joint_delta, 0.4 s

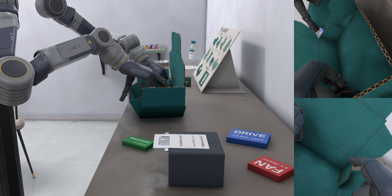R joints 53 51 -92 111 23 -67 52, 494 -102 73, 12 12 -99, 98 14 14, 96, tips 13 -28 115, 24 132 109, 4 135 117, -10 40 66, -22 39 60. L joints 46 57 -95 97 36 -47 -14, 541 92 35, 45 21 -87, -43 90 -1, 0, tips 16 -40 123, 24 -52 125, 5 -53 125, -11 -43 56, -22 -42 51. Torso joints 623. Base. Camera 591 -1119 342, -8 96 -26, 100 8 -1

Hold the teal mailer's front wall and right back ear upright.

R483511504468517517493500t500500500i500503497m500500500r500500500l500500500 L499500499497501500499500t505475488i497513494m500510495r500500500l501501500 T499 B500500500
